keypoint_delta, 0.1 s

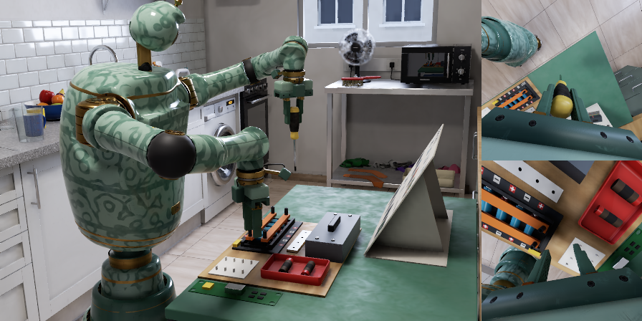R 14 488 1285, 1 100 1, 37 1 -93, 44. L 153 294 1712, -2 100 5, 92 -1 39, 29. Base. Camera 568, -1 24 97, 100 3 0

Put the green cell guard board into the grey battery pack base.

R489509441515501504481501496 L500500500491499496509499504 B500500500
